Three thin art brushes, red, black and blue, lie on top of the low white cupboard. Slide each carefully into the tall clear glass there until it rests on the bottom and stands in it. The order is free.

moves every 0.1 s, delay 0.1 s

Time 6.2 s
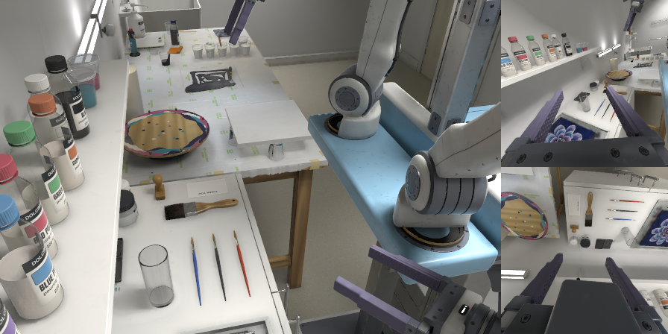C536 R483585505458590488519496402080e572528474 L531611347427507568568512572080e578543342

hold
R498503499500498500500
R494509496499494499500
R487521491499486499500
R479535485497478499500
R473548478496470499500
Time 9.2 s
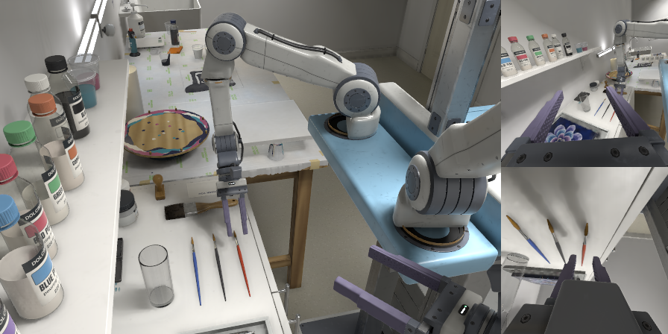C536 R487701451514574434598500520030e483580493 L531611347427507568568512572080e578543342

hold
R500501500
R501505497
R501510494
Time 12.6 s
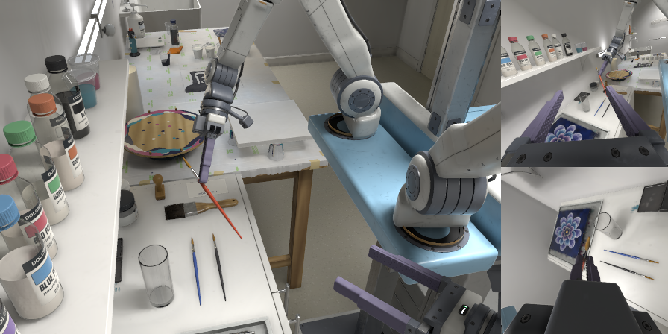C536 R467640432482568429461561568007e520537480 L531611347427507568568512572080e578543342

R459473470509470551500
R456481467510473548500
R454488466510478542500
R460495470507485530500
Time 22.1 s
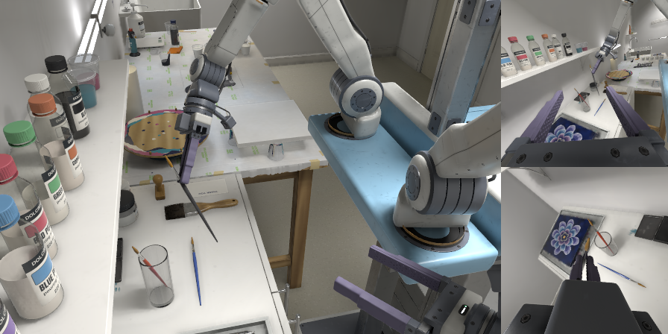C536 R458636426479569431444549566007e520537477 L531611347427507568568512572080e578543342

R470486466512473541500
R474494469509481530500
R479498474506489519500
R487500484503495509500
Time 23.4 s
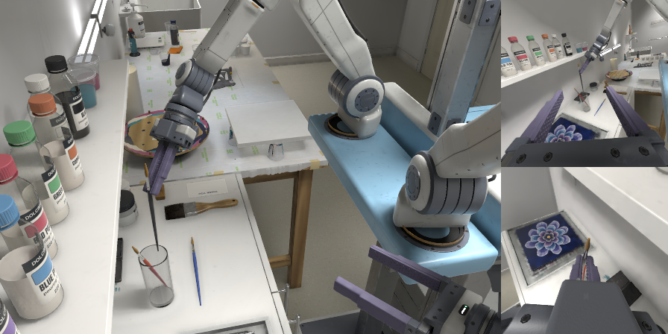C536 R446633412467566432410500544007e517539470 L531611347427507568568512572080e578543342

R496551490510499496500
R495557489511500495500
R495558489512500495500
R496556489511500495500
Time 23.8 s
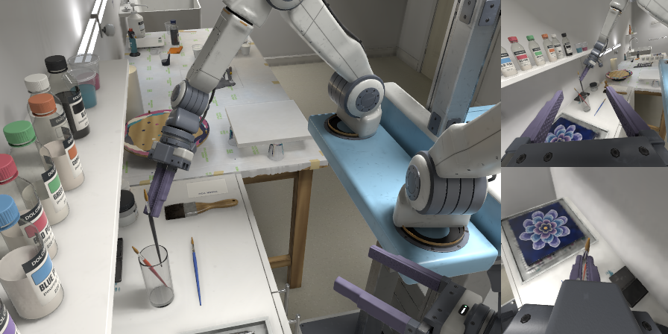C536 R444647409470572438410500543007e509546465 L531611347427507568568512572080e578543342

R496548490510500495500
R497540492508499496500
R497530495506500497500
R498522497
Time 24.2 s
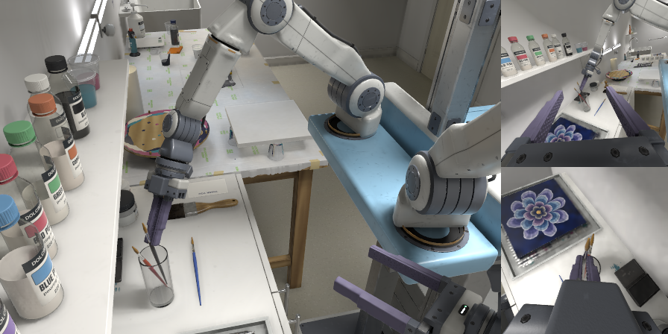C536 R443663406475580446410500543007e502555458 L531611347427507568568512572080e578543342

R499515498
R500510499501500500523
R500506500
hold
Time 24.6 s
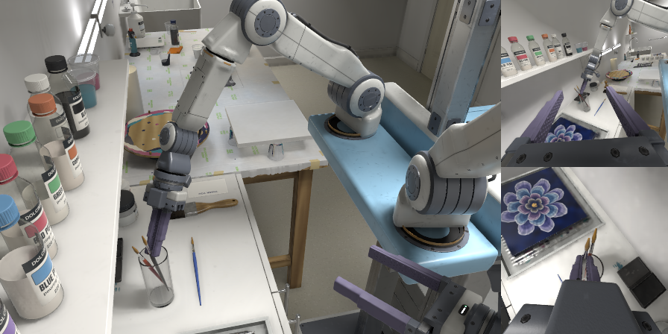C536 R442669405476582449410500543015e499559456 L531611347427507568568512572080e578543342

hold
hold
R500500500
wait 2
R503496505499501499500
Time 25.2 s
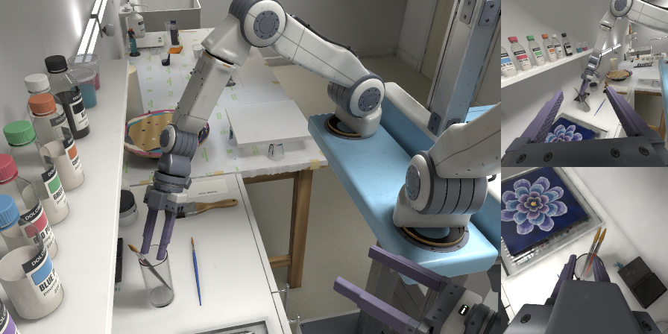C536 R442670405476582449410500543030e499559456 L531611347427507568568512572080e578543342

R505492510498503498500
R509489517493511491500
R511489520488521483500
R513491522483530474500
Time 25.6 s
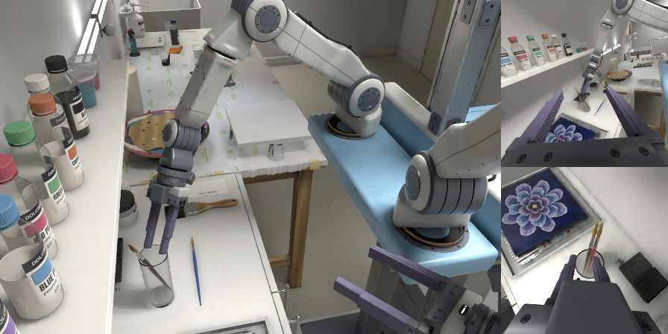C536 R444668408476582447413506548030e500557458 L531611347427507568568512572080e578543342

R514494522481536467500
R514497522481539463500
R513500522483539460500
R512504523485538458500
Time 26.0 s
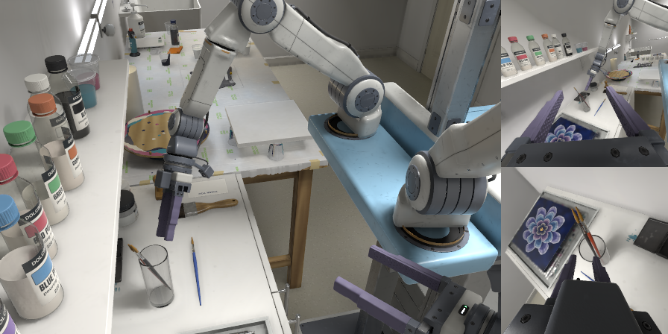C536 R448666415482577439445543572030e499555464 L531611347427507568568512572080e578543342

R511507524486538457500
R510511524488537455500
R509515524491537454500
R507520525493536453500
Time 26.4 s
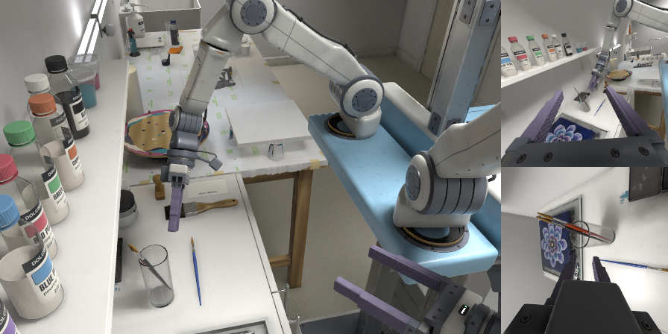C536 R452668423491574433503567574030e496558471 L531611347427507568568512572080e578543342

R507524525496536453500
R506529526498536453500
R505534527500536453500
R505541528503536452500
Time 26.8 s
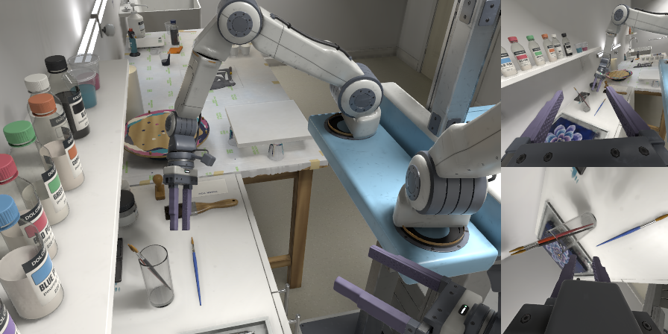C536 R454676431502572431562554557030e490565476 L531611347427507568568512572080e578543342

R505547529504535453500
R506552529505530460500
R507553528505523469500
R507545524504515480500
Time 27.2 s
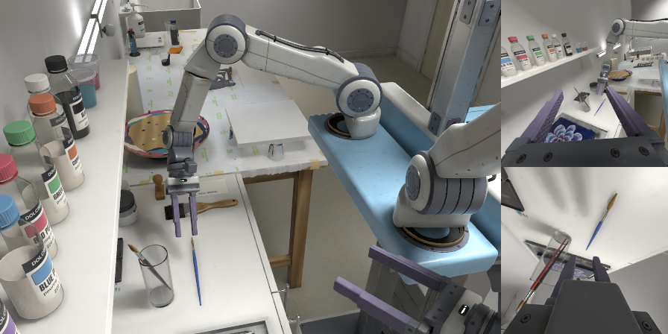C536 R456691440512571431595513530030e483578482 L531611347427507568568512572080e578543342

R506533517
R504520510
hold
hold
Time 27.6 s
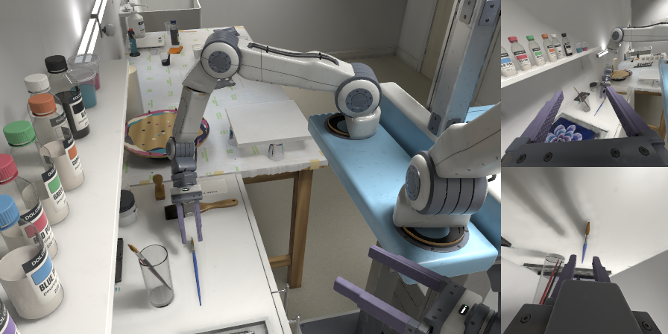C536 R457701445514571431598500521030e479589487 L531611347427507568568512572080e578543342

hold
hold
R500504497
R501509494
R502517491
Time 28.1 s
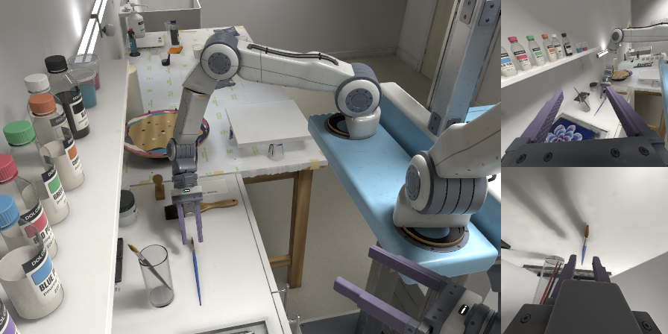C536 R457702445514571431598500521030e479590487 L531611347427507568568512572080e578543342

R502522491
R502521493
R501516495
R500509498
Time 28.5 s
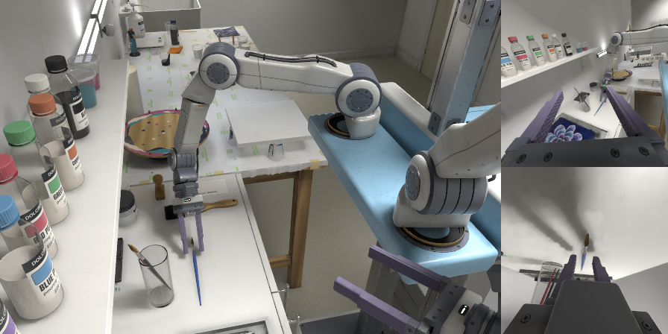C536 R458708442515571431598500521030e478595485 L531611347427507568568512572080e578543342

hold
R500502500
R500501500500500500470
R500500500
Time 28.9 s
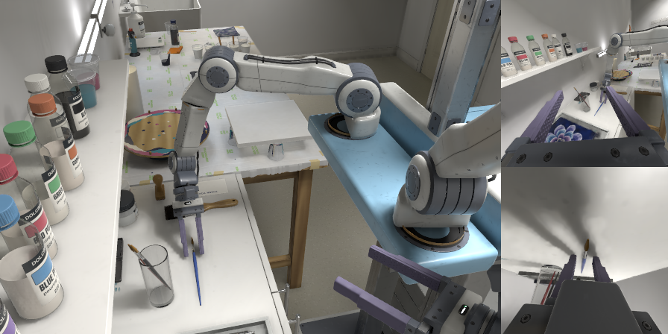C536 R458710442514571431598500521030e478597485 L531611347427507568568512572080e578543342

hold
hold
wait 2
R500493500
R500483500500500501500
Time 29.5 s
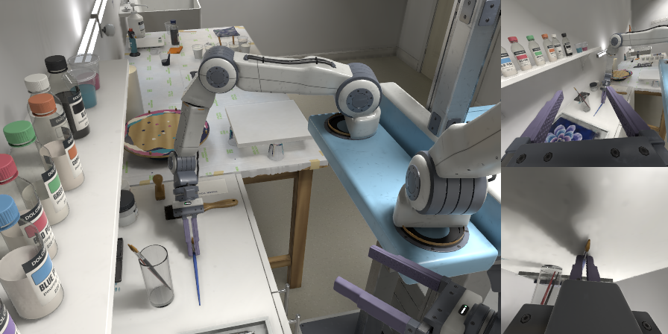C536 R458710442514571431598500521007e478597485 L531611347427507568568512572080e578543342

R500465499499496506500
R500448497497490513500
R500434495495481525500
R499427494494474535500
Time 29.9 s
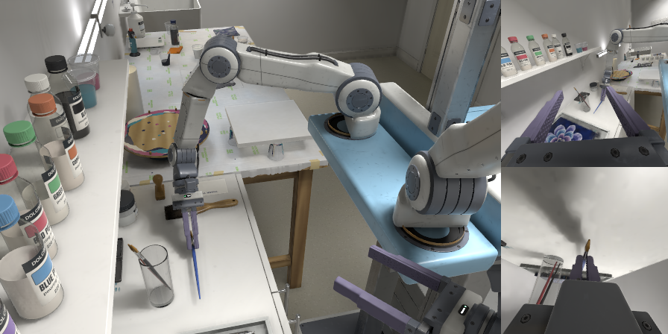C536 R458701442513572431597506524007e479588484 L531611347427507568568512572080e578543342

R499424493494469543500
R498423491495466546500
R497424490496465548500
R495427488497465549500
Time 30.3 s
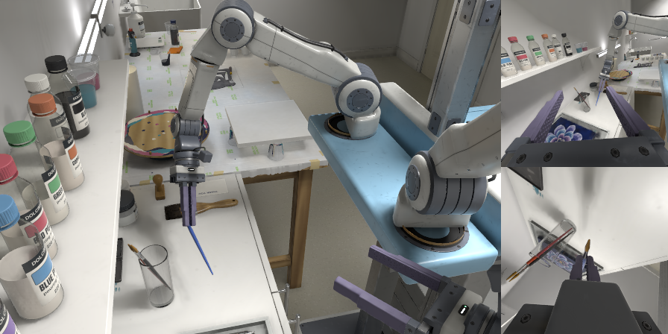C536 R457678439504571430575544549007e488567484 L531611347427507568568512572080e578543342

R494431487499466549500
R492435486500466550500
R491440485502467550500
R490445485503467550500
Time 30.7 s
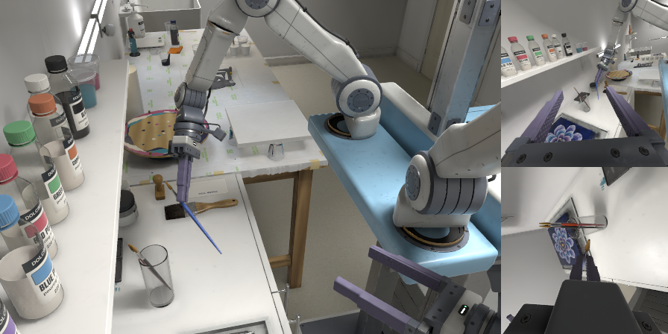C536 R455656436493569428520572567007e501551482 L531611347427507568568512572080e578543342

R488452483505468550500
R487459482507469551500
R485466481508470551500
R485472480510471551500
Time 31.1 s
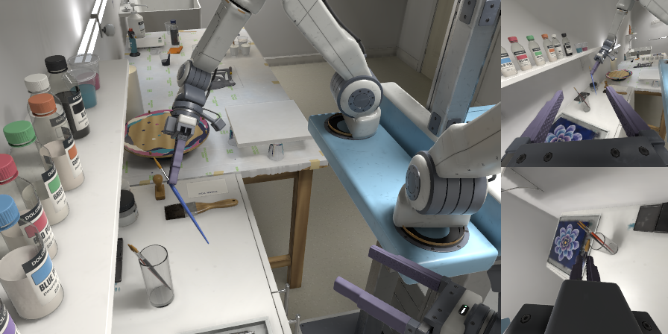C536 R452640431481566427458562566007e511542479 L531611347427507568568512572080e578543342

R484479478511474549500
R483486477511477545500
R484493478509483534500
R486498480507489523500
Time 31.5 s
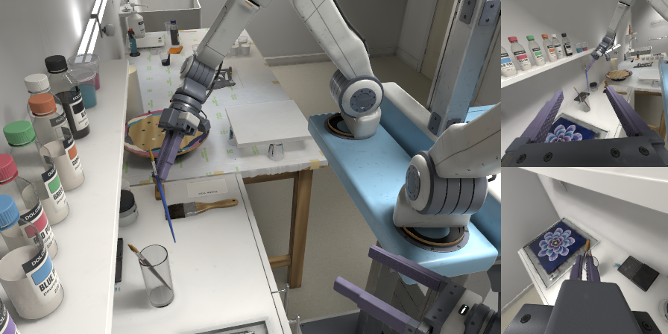C536 R447632424469560427417521552007e516539477 L531611347427507568568512572080e578543342

R491500486504494513500
hold
R498500497
hold
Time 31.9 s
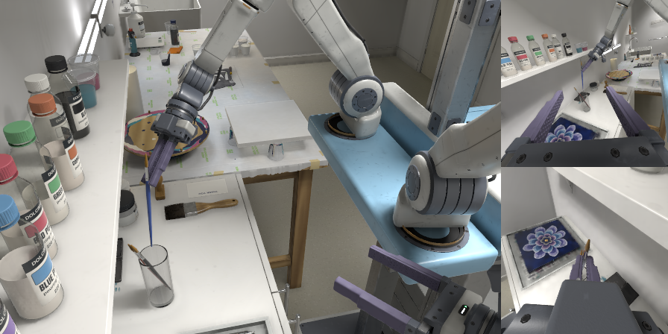C536 R443632419464558427410500544007e515540474 L531611347427507568568512572080e578543342

hold
hold
R500506500
R499514499501500499500
